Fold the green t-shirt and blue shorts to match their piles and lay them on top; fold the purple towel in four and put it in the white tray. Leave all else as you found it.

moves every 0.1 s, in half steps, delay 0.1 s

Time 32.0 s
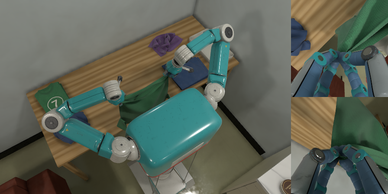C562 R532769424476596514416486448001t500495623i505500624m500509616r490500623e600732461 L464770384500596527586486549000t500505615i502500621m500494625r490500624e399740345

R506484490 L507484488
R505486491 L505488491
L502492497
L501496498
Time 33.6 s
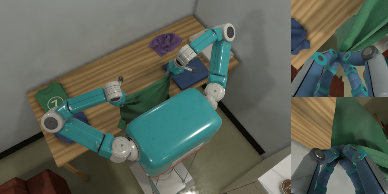C562 R534766421475596513416485448001t500495623i505500624m500509616r490500623e601730460 L465766381500596528586485549000t500505615i502500621m500494625r490500624e400738345

hold
hold
hold
hold
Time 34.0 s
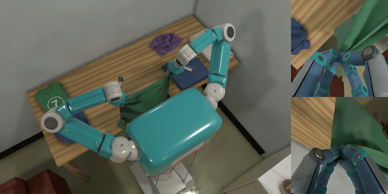C562 R534766421475596513416485448001t500495623i505500624m500509616r490500623e601730460 L465766381500596528586485549000t500505615i502500621m500494625r490500624e400738345

hold
hold
hold
hold
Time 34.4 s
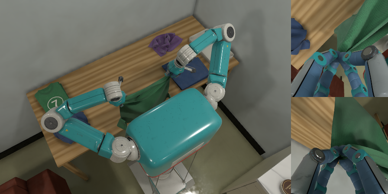C562 R534766421475596513416485448001t500495623i505500624m500509616r490500623e601730460 L465766381500596528586485549000t500505615i502500621m500494625r490500624e400738345

hold
hold
hold
hold
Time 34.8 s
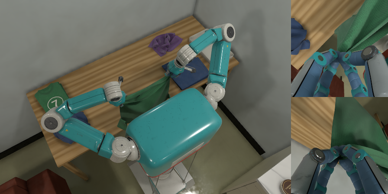C562 R534766421475596513416485448001t500495623i505500624m500509616r490500623e601730460 L465766381500596528586485549000t500505615i502500621m500494625r490500624e400738345

hold
hold
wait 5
R501504498 L501502498
R501514498e494524506 L501514498e500522504
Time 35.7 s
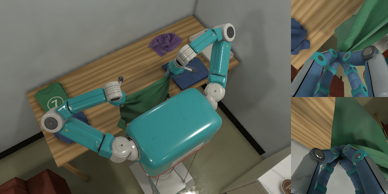C562 R534766421475596513416485448001t500495623i505500624m500509616r490500623e601730460 L465766381500596528586485549000t500505615i502500621m500494625r490500624e400738345

R501526498e491542506 L501528498e500538507
R500536500e491550506 L500536500e500548507
R500544500e491552506 L500544500e500550507
R501548498e493552507 L501548498e499552506
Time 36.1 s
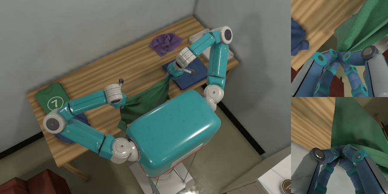C562 R534772421475596513416485448001t500495623i505500624m500509616r490500623e599737461 L465772381500596528586485549000t500505615i502500621m500494625r490500624e400745346

R501544498e495548504 L502544497e500548504
R501540498e495548504 L501540498e500546504
R501536498e495546504 L501538498e500544504
R499538497e496544502 L501538498e500544504
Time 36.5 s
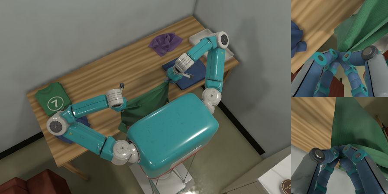C562 R534782422475596514416485448001t500495623i505500624m500509616r490500623e598748462 L465782381500596528586485549000t500505615i502500621m500494625r490500624e399755347

R499540497e496544502 L501538498e500544504
R501540498e495548504 L501540498e500546504
R503538499e495548504 L500540500e500546504
R500542500e497548505 L500542500e499546506
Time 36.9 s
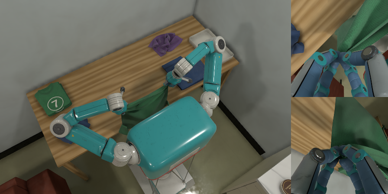C562 R533792421475596513416485448001t500495623i505500624m500509616r490500623e597758463 L465792381501596528586485549000t500505615i502500621m500494625r490500624e399765348

R500540500e497544505 L501540498e499544506
R501534498e496540502 L501534498e500540504
R502536497e496542502 L501536498e500542504
R501540498e495548504 L501540498e500546507
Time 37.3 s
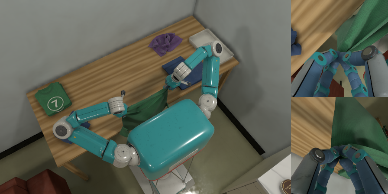C562 R533800422475596513416486448001t500495623i505500624m500509616r490500623e596768463 L465801381500596528586485549000t500505615i502500621m500494625r490500624e399774349

R501540498e494548506 L501540498e499548509
R501534498e495542504 L501532498e500540507
R501524498e493534503 L502522497e501532506
R501510498e494522501 L502510497e500520507
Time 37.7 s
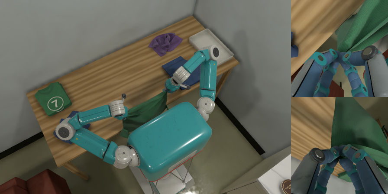C562 R533809422475596513416485448001t500495623i505500624m500509616r490500623e595777464 L465809381501596528586485549000t500505615i502500621m500494625r490500624e399784351

L501502498
hold
hold
hold
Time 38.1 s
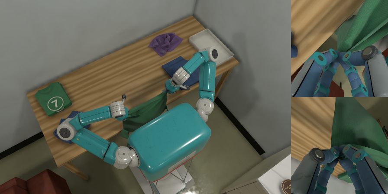C562 R533811421475596514416486448001t500495623i505500624m500509616r490500623e594780464 L466811381500596528586485549000t500505615i502500621m500494625r490500624e399786351

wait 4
R501498498
L500498500
R499500502 L498500503e498496492
R496504507 L496504507e497494486
R494506510 L494506510e495496485
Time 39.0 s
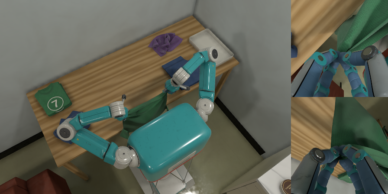C562 R533811422475596514416486448001t500495623i505500624m500509616r490500623e594780464 L465811381501596528586485549000t500505615i502500621m500494625r490500624e399786351

R492508514 L492508514e496500488
R489510517 L488510516499500502500e495502490
R488514519501500498500 L486512519e494500487
R488516523 L486514522e494502487
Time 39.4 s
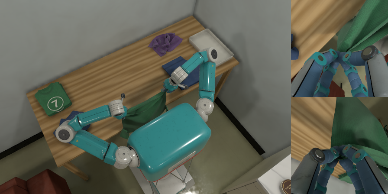C562 R531813425475596513416486448001t500495623i505500624m500509616r490500623e594783465 L463813384500596528586486549000t500505615i502500621m500494625r490500624e398786348

R485518528499500497500 L484518526e494510491
R483520532 L481522531497500501500
R480522532 L477522533
R479526534499500497500 L477524533497500501500
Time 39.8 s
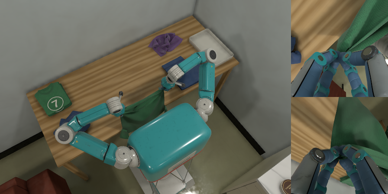C562 R528818431477596513416487448001t500495623i505500624m500509616r490500623e594787467 L460818390500596527586487549000t500505615i502500621m500494625r490500624e397788347

R481526535 L479526534
R480526537 L478528536499498502500
R478526536501500498500 L478526536499500502500
R479528534499502497500 L479526534497500501500
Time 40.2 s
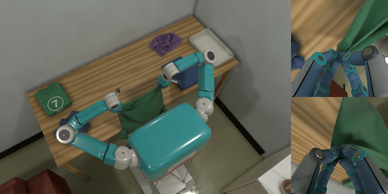C562 R523824439478597512416488448001t500495623i505500624m500509616r490500623e594793468 L455824398499597525586488550000t500505615i502500621m500494625r490500624e396794348

R479526534499502497500 L479526534497500501500
R481528535499500497500 L479528534499500502500
R481528535 L479528534499500502500
R480528532499500497500 L480528532497500501500
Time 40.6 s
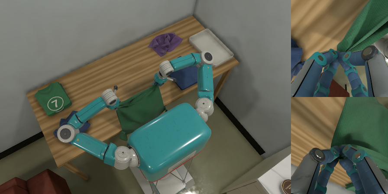C562 R519830447481597512415489448001t500495623i505500624m500509616r490500623e592798469 L450830406499597523586489550000t500505615i502500621m500494625r490500624e396798350

R480528532499500497500 L480528532497500501500
R480530532499500497500 L479528534497500501500
R480528532499500497500 L479530534497500501500
R480528532499500497500 L480530532497500501500
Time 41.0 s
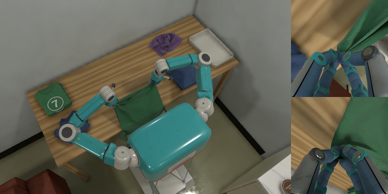C562 R514837454483598511415491448001t500495623i505500624m500509616r490500623e590803470 L445837414498598521586491550000t500505615i502500621m500494625r490500624e397803352

R480530532499500497500 L480530532
R482530533499500497500 L480530532498500499500
R482530533498500499500 L480530532496500500500
R480530532498500499500 L481530531
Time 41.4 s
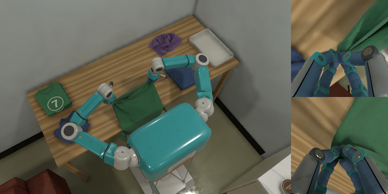C562 R510844462485598510415492448001t500495623i505500624m500509616r490500623e587807470 L441844421499598518586492550000t500505615i502500621m500494625r490500624e398807355

R481532531498500496500m500475479 L483530532497500501500
R481532531 L481532531
R481530531499500497500 L481532531498500499500
R482530529499500497500 L481530531498500499500
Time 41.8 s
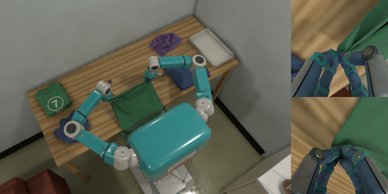C562 R505852469487599508415493448001t500495623i505500624m500509616r490500623e583811470 L437852428499599516586493550000t500505615i502500621m500494625r490500624e400810358

R483528527 L483528527497500501500
R485526524498500499500 L485526524497500501500
R488522523 L486522522
R488520519499500497500 L488520519498500499500
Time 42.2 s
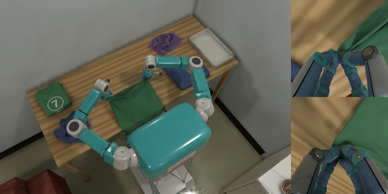C562 R502859475488599507415494448001t500495623i505500624m500509616r490500623e579814470 L433858435499599513586494551000t500505615i502500621m500494625r490500624e402813362

R491516515 L491516515
R492512514 L493514512
R494510510 L494510510499500502500
R496508507500500500500 L496506507
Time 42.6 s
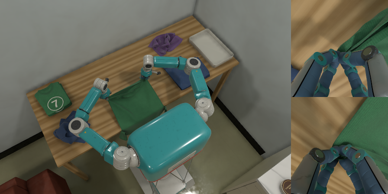C562 R499863479490599507414494448001t500495623i505500624m500509616r490500623e576816469 L431863439500599512586494551000t500505615i502500621m500494625r490500624e404815364

R498504503 L497502505
hold
hold
hold
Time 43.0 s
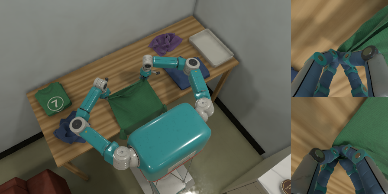C562 R498864481490599506415494448001t500495623i505500624m500509616r490500623e575817469 L430864440499599512586495551000t500505615i502500621m500494625r490500624e405816365

hold
R500496500498500499500
hold
hold
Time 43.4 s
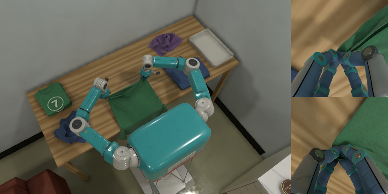C562 R499864481490599506414494449001t500495623i505500624m500509616r490500623e575817469 L430864440499599512586495551000t500505615i502500621m500494625r490500624e405816365

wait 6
L501498498
hold
hold
hold
hold
B503500500
B513500499
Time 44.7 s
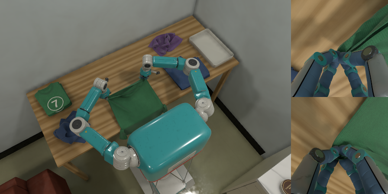C562 R498864481490599506414494448001t500495623i505500624m500509616r490500623e575817469 L430864440499599512586495551000t500505615i502500621m500494625r490500624e405816365

B528500497
B541500496
B548500494
B548499493
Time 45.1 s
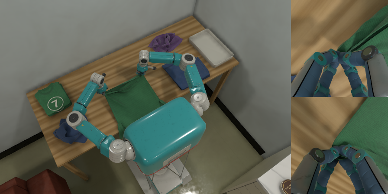C562 R491865493490599506414495449001t500495623i505500624m500509616r490500623e569817478 L423865452499599512586495550000t500505615i502500621m500494625r490500624e399816375

B541499495
L503494495500500500500 B528499500
R503496495
hold
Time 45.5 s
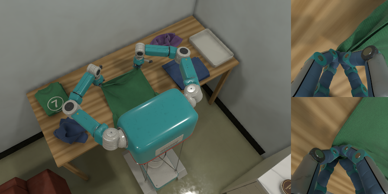C562 R486865506490599506413494450001t500495623i505500624m500509616r490500623e563817492 L417865467500599511587495549000t500505615i502500621m500494625r490500624e391816392

hold
hold
hold
hold
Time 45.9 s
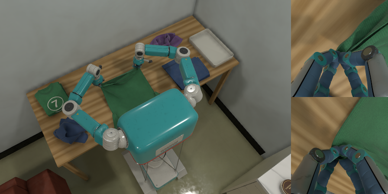C562 R486865506490599506414494450001t500495623i505500624m500509616r490500623e562817492 L416865466499599511587495549000t500505615i502500621m500494625r490500624e390816392

hold
hold
hold
B500500500
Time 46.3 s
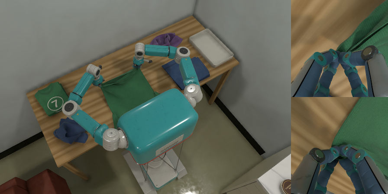C562 R486865506490599506414494450001t500495623i505500624m500509616r490500623e562817492 L416864466499599512587495549000t500505615i502500621m500494625r490500624e390816392

hold
hold
hold
hold
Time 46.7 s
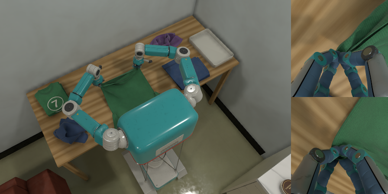C562 R486864506490599506414494450001t500495623i505500624m500509616r490500623e562817492 L416864466499599512587495549000t500505615i502500621m500494625r490500624e390816392

hold
hold
hold
hold
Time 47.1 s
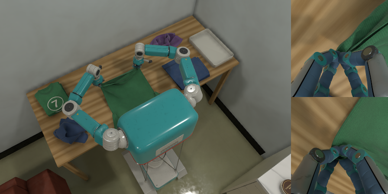C562 R486864506490599506414494450001t500495623i505500624m500509616r490500623e562817492 L416864466499599512587495549000t500505615i502500621m500494625r490500624e390816392

R500500500 L500500500
R498502503 L498502503
R495506509501500498500 L496506507499500502500
R493510512 L495510509
